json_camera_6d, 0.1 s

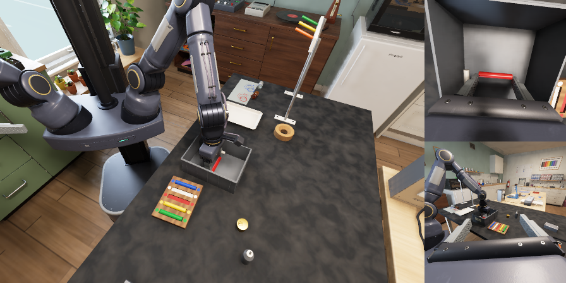R -437 12 415, 98 -3 17, 15 68 -72, 110. L 6 76 730, 4 68 73, -43 67 -60, 74. Camera 622, 4 -66 -75
{"right": {"position": [-0.437, 0.012, 0.415], "rotation": [0.093, -0.736, -0.671, 0.147, 0.676, -0.722], "gripper": 0.110}, "left": {"position": [0.006, 0.076, 0.730], "rotation": [0.902, 0.293, -0.316, -0.430, 0.671, -0.604], "gripper": 0.074}}

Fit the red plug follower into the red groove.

{"right": {"position": [-0.437, 0.012, 0.414], "rotation": [0.092, -0.736, -0.670, 0.147, 0.676, -0.722], "gripper": 0.110}, "left": {"position": [0.006, 0.075, 0.730], "rotation": [0.902, 0.293, -0.317, -0.430, 0.671, -0.604], "gripper": 0.070}}
